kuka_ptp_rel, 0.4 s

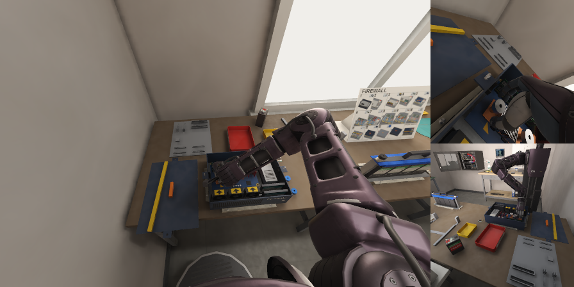R joints 86 33 -132 114 22 -62 115, 455 -99 57, -1 -1 -100, 100 1 -1, 38, tips 11 14 104, 20 64 105, 5 64 105, -8 34 52, -18 33 47. Torso joints 754. Base. Head -12 48. Camera 128 -18 654, 65 -14 -74, -21 -98 0

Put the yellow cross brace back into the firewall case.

PTP_REL {A1 -2.48, A2 8.30, A3 4.77, A4 -3.60, A5 -0.34, A6 22.76, A7 -31.31}
GRIP(36.5)
SET_thumb({thumb_x 1.2, thumb_y 0.6, thumb_z -0.8})
SET_middle({middle_x 1.0, middle_y 0.0, middle_z 1.0})
SET_ring({ring_x 0.1, ring_y -0.2, ring_z 1.4})
SET_little({little_x -0.2, little_y -0.2, little_z 1.1})
SET_torso({t1 0.8})
